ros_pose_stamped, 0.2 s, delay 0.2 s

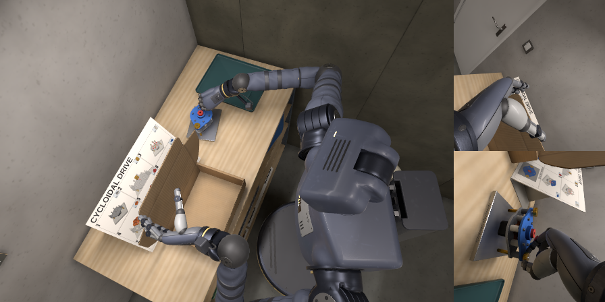R 470 -524 104, 54 -51 -67, 68 73 0, 8, tips 16 31 123, 16 63 125, 6 44 66, -10 40 59, -21 39 53. L 491 7 448, 54 -84 -5, -80 -53 27, 96, tips 15 12 123, 21 -106 124, 4 -106 125, -13 -107 122, -28 -104 102. Base. Camera 232 179 1198, 11 -39 -91, -99 -3 -11
right_pose: {position: {x: 0.4698, y: -0.5238, z: 0.1036}, orientation: {x: 0.336, y: 0.851, z: -0.148, w: 0.376}}
right_gripper: {position: 0.0076}
right_thumb: {thumb_x: 0.0157, thumb_y: 0.0309, thumb_z: 0.1233}
right_index: {index_x: 0.0165, index_y: 0.0631, index_z: 0.1246}
right_middle: {middle_x: 0.0064, middle_y: 0.0440, middle_z: 0.0662}
right_ring: {ring_x: -0.0098, ring_y: 0.0397, ring_z: 0.0590}
right_little: {little_x: -0.0213, little_y: 0.0395, little_z: 0.0533}
left_pose: {position: {x: 0.4910, y: 0.0070, z: 0.4480}, orientation: {x: 0.678, y: -0.259, z: 0.553, w: 0.409}}
left_gripper: {position: 0.0960}
left_thumb: {thumb_x: 0.0151, thumb_y: 0.0120, thumb_z: 0.1231}
left_index: {index_x: 0.0211, index_y: -0.1057, index_z: 0.1242}
left_middle: {middle_x: 0.0040, middle_y: -0.1062, middle_z: 0.1253}
left_ring: {ring_x: -0.0126, ring_y: -0.1069, ring_z: 0.1215}
left_little: {little_x: -0.0282, little_y: -0.1044, little_z: 0.1022}
base: {forward: 0.0000, left: 0.0000, turn_left: 0.000}

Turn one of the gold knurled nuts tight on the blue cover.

right_pose: {position: {x: 0.4714, y: -0.5246, z: 0.1024}, orientation: {x: 0.369, y: 0.837, z: -0.163, w: 0.370}}
right_gripper: {position: 0.0000}
right_thumb: {thumb_x: 0.0198, thumb_y: 0.0638, thumb_z: 0.1082}
right_index: {index_x: 0.0214, index_y: 0.0302, index_z: 0.1084}
right_middle: {middle_x: 0.0064, middle_y: 0.0450, middle_z: 0.0626}
right_ring: {ring_x: -0.0099, ring_y: 0.0407, ring_z: 0.0574}
right_little: {little_x: -0.0212, little_y: 0.0403, little_z: 0.0519}
left_pose: {position: {x: 0.4912, y: 0.0067, z: 0.4477}, orientation: {x: 0.678, y: -0.259, z: 0.553, w: 0.409}}
